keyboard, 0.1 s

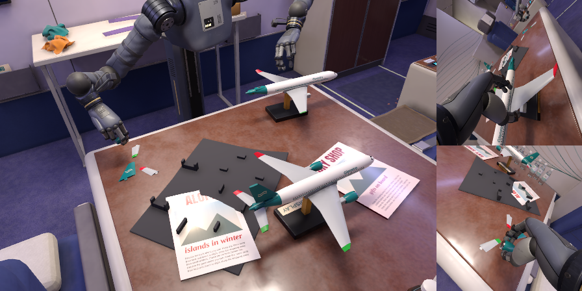R -374 645 875, 10 99 10, 68 0 -73, 20, tips 15 27 124, 24 61 126, 6 63 125, -10 43 56, -22 42 51. L 231 557 1179, 10 92 -38, 65 23 73, 53, tips 15 -13 124, 24 -81 125, 6 -81 125, -10 -40 66, -21 -39 60. Base. Camera 1444, -4 62 78, 100 7 0

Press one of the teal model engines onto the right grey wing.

R> d23 r4 w6 i1 e1 j1 x15 L> d8 r3 s2 q3 j2
